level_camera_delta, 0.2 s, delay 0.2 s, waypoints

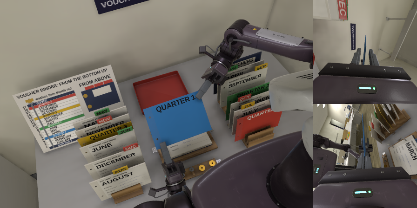R 88 724 534, -62 33 -71, -19 82 54, 1. L -48 796 382, -27 -58 77, 19 -82 -54, 25. Base. Camera 1034, -7 82 57, 100 9 0

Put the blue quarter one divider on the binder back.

R500500500501500501499 L500499501499499500475 B501499500
